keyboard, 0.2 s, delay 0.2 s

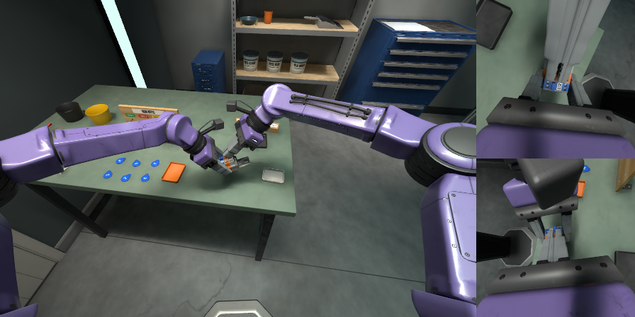R -30 421 415, -62 78 -11, -18 -1 98, 3. L -43 471 408, 58 81 11, 18 0 -98, 48. Camera 578, 0 73 68, 100 0 0

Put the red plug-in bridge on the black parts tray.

R> a1 r5 s1 x3 L> x10
